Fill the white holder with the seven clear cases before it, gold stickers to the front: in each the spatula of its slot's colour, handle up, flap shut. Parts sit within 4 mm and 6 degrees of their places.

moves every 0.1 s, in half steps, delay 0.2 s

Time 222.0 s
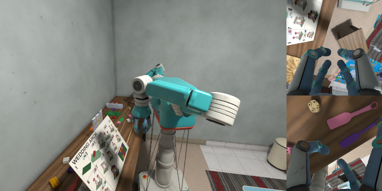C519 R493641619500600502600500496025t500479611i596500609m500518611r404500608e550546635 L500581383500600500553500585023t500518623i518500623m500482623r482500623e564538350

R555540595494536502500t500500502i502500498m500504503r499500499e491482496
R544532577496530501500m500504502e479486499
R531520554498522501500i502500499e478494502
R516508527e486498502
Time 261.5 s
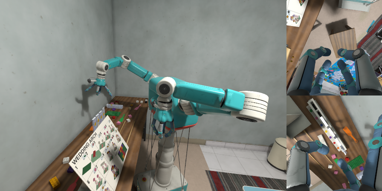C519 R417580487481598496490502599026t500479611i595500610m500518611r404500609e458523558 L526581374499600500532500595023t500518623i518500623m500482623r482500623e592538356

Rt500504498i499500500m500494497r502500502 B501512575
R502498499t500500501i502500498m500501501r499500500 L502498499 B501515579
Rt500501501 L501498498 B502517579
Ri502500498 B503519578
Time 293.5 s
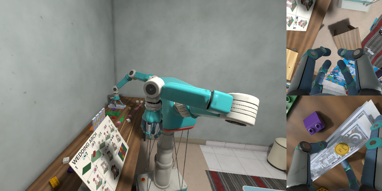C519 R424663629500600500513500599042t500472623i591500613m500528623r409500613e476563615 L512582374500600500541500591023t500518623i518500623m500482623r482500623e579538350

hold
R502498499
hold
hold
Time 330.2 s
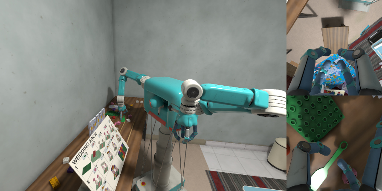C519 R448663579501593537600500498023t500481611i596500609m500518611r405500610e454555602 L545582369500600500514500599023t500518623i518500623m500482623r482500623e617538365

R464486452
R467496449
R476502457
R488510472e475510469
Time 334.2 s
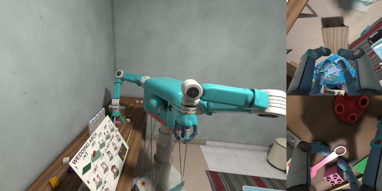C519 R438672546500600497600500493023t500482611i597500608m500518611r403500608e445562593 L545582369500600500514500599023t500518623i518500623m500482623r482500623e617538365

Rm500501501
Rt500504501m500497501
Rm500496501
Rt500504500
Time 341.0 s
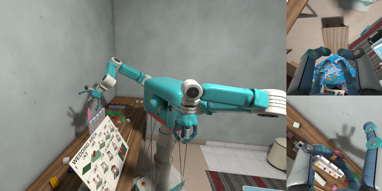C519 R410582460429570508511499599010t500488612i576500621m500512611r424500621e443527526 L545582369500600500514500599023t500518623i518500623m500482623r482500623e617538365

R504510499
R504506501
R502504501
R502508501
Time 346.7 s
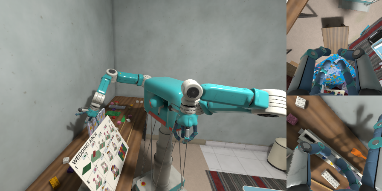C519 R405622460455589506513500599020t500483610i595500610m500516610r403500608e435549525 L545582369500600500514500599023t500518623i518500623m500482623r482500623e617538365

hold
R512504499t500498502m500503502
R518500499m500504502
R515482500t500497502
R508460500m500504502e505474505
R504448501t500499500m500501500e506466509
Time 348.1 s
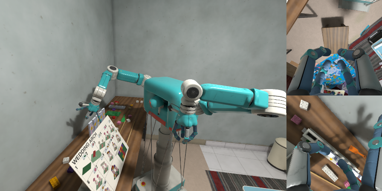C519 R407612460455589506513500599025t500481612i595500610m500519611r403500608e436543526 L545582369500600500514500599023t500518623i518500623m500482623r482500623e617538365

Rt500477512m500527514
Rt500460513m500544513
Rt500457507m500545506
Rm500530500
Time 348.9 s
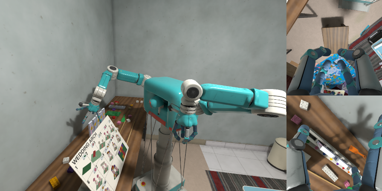C519 R407612460455589506513500599126t500430624i595500610m500570624r403500608e436543526 L545582369500600500514500599023t500518623i518500623m500482623r482500623e617538365

R503496534499500498500t500516500m500488500
R503494563499500496500t500513500
R504492596498500492500t500510499m500490499
R505490617499500490500t500505499m500490499
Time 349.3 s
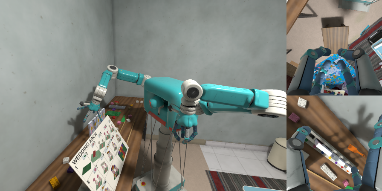C519 R408612465456589506513500599113t500438624i595500610m500564624r403500608e436542529 L545582368500600500514500599023t500518623i518500623m500482623r482500623e617538365

R508490626499500490500i501500499m500489500
R508490628499500490500t500504500m500489500
R506490627499500490500t500505500m500488500e528488625
R506490627500500492500t500507500m500488500
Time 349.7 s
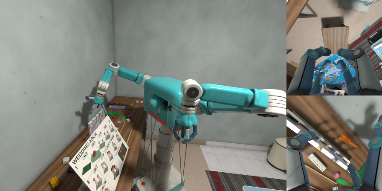C519 R409610490462592505512500599094t500446623i595500610m500552623r403500608e435539553 L545582369500600500514500599023t500518623i518500623m500482623r482500623e617538365

R506488627500500492500t500508500i502500498m500488500
R506490629499500490500t500508500m500489500
R506492627499500490500t500508500m500495500
R506498627499502490500t500509500m500496500
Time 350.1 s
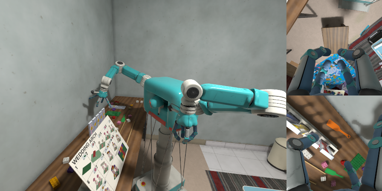C519 R410609518468595504512500599073t500453623i594500610m500539623r403500608e443538581 L545582369500600500514500599023t500518623i518500623m500482623r482500623e617538365

R505506623499502490500t500502500i502500498m500496499
R504516621499500490500t500509499i501500499m500484496r502500502
R504530619502500491500t500504500i502500498m500499500r501500500
R505540617502500491500t500505500
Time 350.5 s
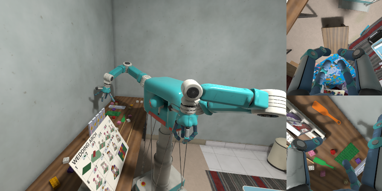C519 R412610545476597502513501599060t500461623i594500611m500534623r403500608e459541603 L545582369500600500514500599023t500518623i518500623m500482623r482500623e617538365

R504546615499500490500i503500497r499500499
R504550615499500490500r498500498e552510531
R505552617500500492500r498500498e542514524
R504550615500500492500r497500497
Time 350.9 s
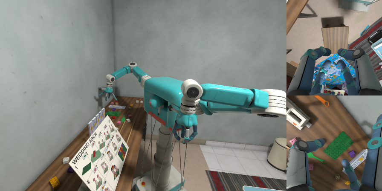C519 R413619571483599502513500599053t500466623i593500611m500533623r407500611e474543613 L545582369500600500514500599023t500518623i518500623m500482623r482500623e617538365

R504550615499500490500r498500498
R504552615499500490500r498500498
R504552615500500492500
R504552615500498492500
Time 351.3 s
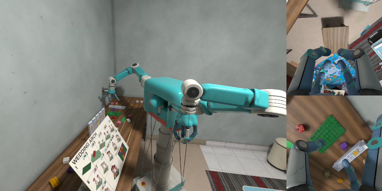C519 R415631596490600501513500599054t500466623i593500611m500533623r407500612e481545617 L545582369500600500514500599023t500518623i518500623m500482623r482500623e617538365

R503550611500498492500r498500498
R503544603500500492500r496500496
R501534581500500494500
R500522554
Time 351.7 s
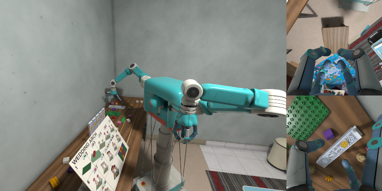C519 R416642621497600500513500599054t500466623i593500611m500533623r409500613e477546616 L545582369500600500514500599023t500518623i518500623m500482623r482500623e617538365

R501510527
hold
R502498499499500498500
hold
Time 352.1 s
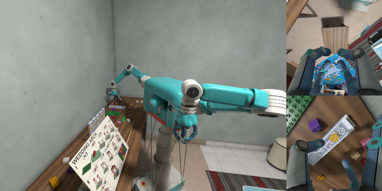C519 R416647631499600500512500599054t500466623i593500611m500533623r408500612e471547613 L545582369500600500514500599023t500518623i518500623m500482623r482500623e617538365

hold
hold
hold
R501498498
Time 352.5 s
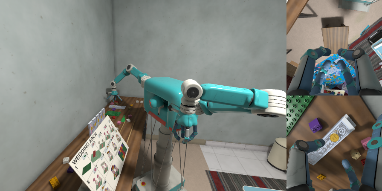C519 R417647631500600500513500599054t500466623i593500611m500533623r408500612e470547613 L545582369500600500514500599023t500518623i518500623m500482623r482500623e617538365

R501500498
hold
hold
hold
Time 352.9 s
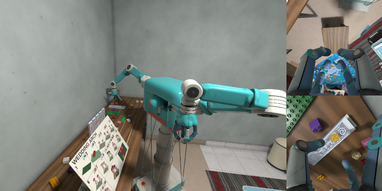C519 R417647630500600500513500599054t500466623i593500611m500533623r408500612e470547613 L545582369500600500514500599023t500518623i518500623m500482623r482500623e617538365

R488522501
R475548501500498500500
R473560499e449542472
R484558500e465550485
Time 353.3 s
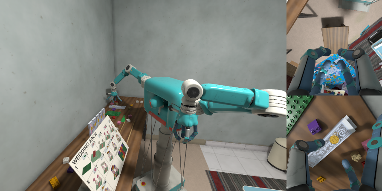C519 R415651630500600500512500599054t500466623i593500611m500533623r408500612e468548611 L545582369500600500514500599023t500518623i518500623m500482623r482500623e617538365

R497552503
R498542501
R499524498
R500508500
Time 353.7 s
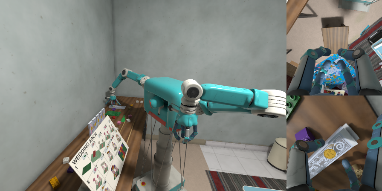C519 R412663630500600500512500599054t500466623i593500611m500533623r408500612e458558607 L545582369500600500514500599023t500518623i518500623m500482623r482500623e617538365

hold
hold
hold
hold
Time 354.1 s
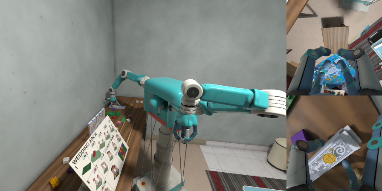C519 R412666630500600500512500599054t500466623i593500611m500533623r408500612e457560606 L545582369500600500514500599023t500518623i518500623m500482623r482500623e617538365

R500496500
hold
R498496501
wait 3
Rt500504500m500495500
hold
Rt500504500m500495500
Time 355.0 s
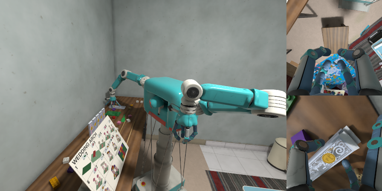C519 R411665630500600500512500599054t500466623i593500611m500533623r408500612e457560606 L545582369500600500514500599023t500518623i518500623m500482623r482500623e617538365

Rt500504500m500495500
Rt500504500m500495500
Rt500504500m500495500
Rt500502500i502500498m500496499
Rt500501499i501500499r497500498
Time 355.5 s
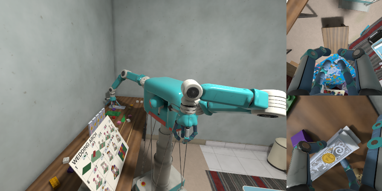C519 R411665630500600500512500599042t500472623i593500611m500527624r408500612e457560606 L545582369500600500514500599023t500518623i518500623m500482623r482500623e617538365

R510498499r498500499
R524498498t500502499i501500500r499500499
R532498497
R532498497
R527498499i499500500r499500499
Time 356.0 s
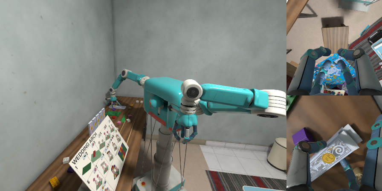C519 R414665630500600500512500599042t500471623i592500612m500527623r407500611e458559607 L545582369500600500514500599023t500518623i518500623m500482623r482500623e617538365

Ri497500502
hold
hold
R502498499t500501500i500500501m500499500r499500499
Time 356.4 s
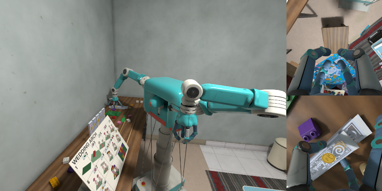C519 R419665630500600500512500599042t500471623i591500612m500527623r409500613e461556608 L545582369500600500514500599023t500518623i518500623m500482623r482500623e617538365

R502496499t500499500i501500499m500499500r499500500
Rt500498500m500502500
Rt500497500m500503500r499500499
Rt500496500m500505500
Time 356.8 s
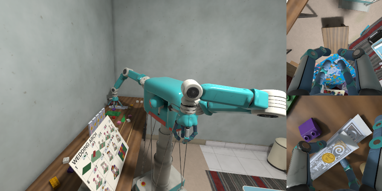C519 R419665629500600500512500599044t500470623i591500613m500527624r410500614e461556609 L545582369500600500514500599023t500518623i518500623m500482623r482500623e617538365

Ri502500499m500506500r498500499
Ri504500498r496500497
Ri504500497r496500496
Rr497500497
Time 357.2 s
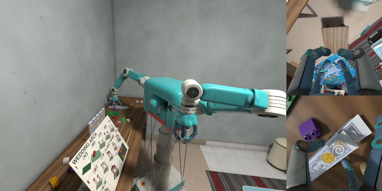C519 R419665629500600500512500599052t500466623i592500612m500532624r408500613e461556609 L545582369500600500514500599023t500518623i518500623m500482623r482500623e617538365

Ri502500498r497500497
Rr498500498
Rr498500498
R492492502
R478484504i503500497r496500496
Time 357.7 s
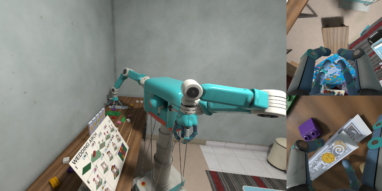C519 R419665629500600500512500599055t500466623i594500611m500534624r408500612e461556609 L545582369500600500514500599023t500518623i518500623m500482623r482500623e617538365

R469490502
R471508502
R480514501i503500497
R492508502
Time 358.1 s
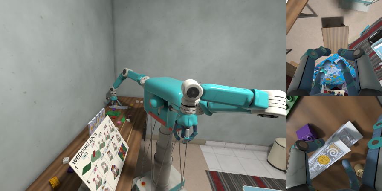C519 R414664630500600500512500599055t500466623i594500610m500534624r408500612e460557608 L545582369500600500514500599023t500518623i518500623m500482623r482500623e617538365

hold
hold
hold
Rt500505500i502500498m500494500
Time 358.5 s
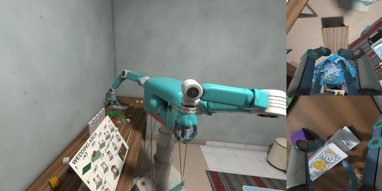C519 R412666630500600500512500599055t500466623i594500610m500534624r408500612e457560606 L545582369500600500514500599023t500518623i518500623m500482623r482500623e617538365

hold
Rt500505500m500494500
R500498500t500505500m500494500
Rt500505500m500494500
Rt500501500m500497499
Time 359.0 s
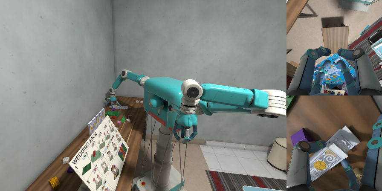C519 R412666630500600500512500599045t500470623i594500611m500529624r408500612e457560606 L545582369500600500514500599023t500518623i518500623m500482623r482500623e617538365

R502484499i502500498r497500497
R504458501
R511426501i501500499
R516398500501500502500t500502499r497500497
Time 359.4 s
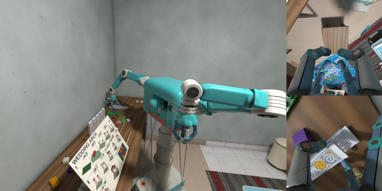C519 R412664630500600500512500599043t500471624i593500611m500527624r408500612e458559606 L545582369500600500514500599023t500518623i518500623m500482623r482500623e617538365

R526384497
R536380496499500504500
R545382496500500506500e606450533
R548382495502500508500
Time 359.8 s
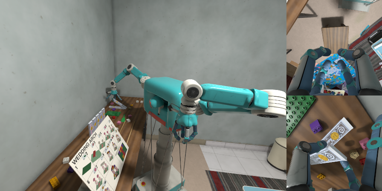C519 R417642630499600500512500599043t500471623i592500612m500527623r409500613e471547613 L545582369500600500514500599023t500518623i518500623m500482623r482500623e617538365

R549388489502500506500
R546398479500500506500
R539422452500500506500
R527454416e545482496
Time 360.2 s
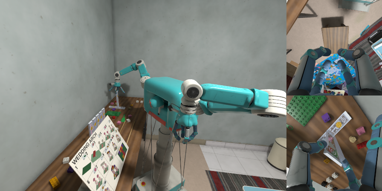C519 R427617627493600501512500599043t500471623i592500612m500527623r409500613e495537618 L545582369500600500514500599023t500518623i518500623m500482623r482500623e617538365

R519476389501500502500e522490496
R514484378e505492496
R516488375499500502500
R516488375
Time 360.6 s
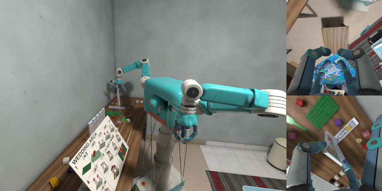C519 R432608608489599502512499599043t500471623i592500612m500527623r409500613e506532618 L545582369500600500514500599023t500518623i518500623m500482623r482500623e617538365

R516488375499500502500
R516488375
R516488375499502502500e437518498
R516488375
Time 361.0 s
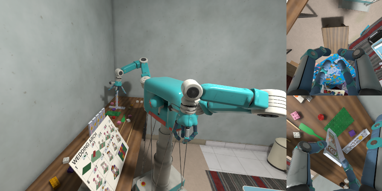C519 R435605581487599502511499599043t500471623i592500612m500527623r409500613e502531617 L545582369500600500514500599023t500518623i518500623m500482623r482500623e617538365

R514486376499500502500
R514486376501500502500
R510486377
R504488377499502502500
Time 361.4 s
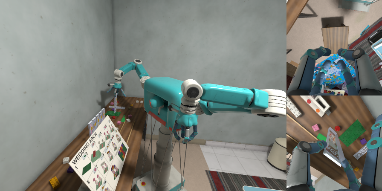C519 R438603554486599502512499599043t500471623i592500612m500527623r409500613e485535615 L545582369500600500514500599023t500518623i518500623m500482623r482500623e617538365

R495488377
R489486377499500502500e381540391
R485486376499500502500
R480486375499500504500
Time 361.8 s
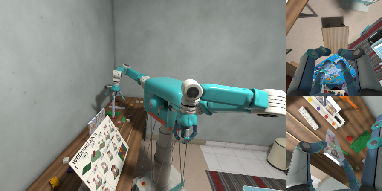C519 R438600527484599502512500599043t500471623i592500612m500527623r409500613e455546601 L545582369500600500514500599023t500518623i518500623m500482623r482500623e617538365

R477488378
R478488380501500502500
R477486378
R477486378499500504500
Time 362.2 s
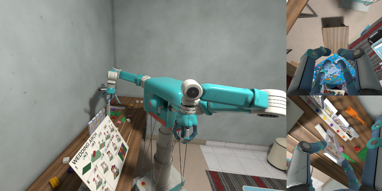C519 R432598500482598503513499599043t500471623i592500612m500527623r409500613e436552573 L545582369500600500514500599023t500518623i518500623m500482623r482500623e617538365

R477486378
R478486380499500504500
R478486380
R478486382
